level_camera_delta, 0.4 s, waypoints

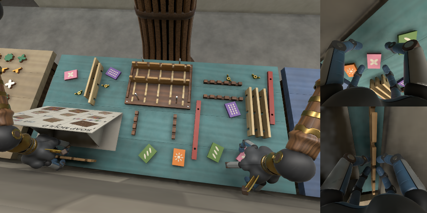R -503 734 26, -2 99 -16, -78 -11 -62, 31, tips 0 -26 178, 25 0 179, 0 25 178, -25 1 179. L 310 734 -5, 0 100 0, -100 0 -4, 94, tips 0 57 179, 57 0 179, 0 -57 179, -57 0 179. Base. Camera 1604, -6 94 33, 100 6 0

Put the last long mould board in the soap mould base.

R500501501500501500498t500502500i498500500m500498500r503499500 L500500500500500500501t500500500i500500500m500500500r500500500 B500500500
